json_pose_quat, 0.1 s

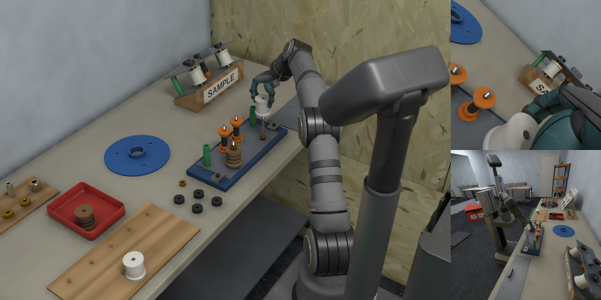R 484 -398 158, -1 0 -100, 99 -17 0, 35, tips 13 14 104, 20 62 105, 5 63 105. Base. Camera -225 753 1012, 47 -64 -61, -81 -58 -2
{"arm": {"position": [0.484, -0.398, 0.158], "rotation": [0.000, -0.766, -0.643, 0.003], "gripper": 0.035, "thumb": [0.013, 0.014, 0.104], "index": [0.020, 0.062, 0.105], "middle": [0.005, 0.063, 0.105]}, "base": [0.000, 0.000, 0.000]}

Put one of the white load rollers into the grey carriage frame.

{"arm": {"position": [0.482, -0.397, 0.151], "gripper": 0.020, "thumb": [0.013, 0.028, 0.102], "index": [0.019, 0.055, 0.104], "middle": [0.005, 0.055, 0.103]}}
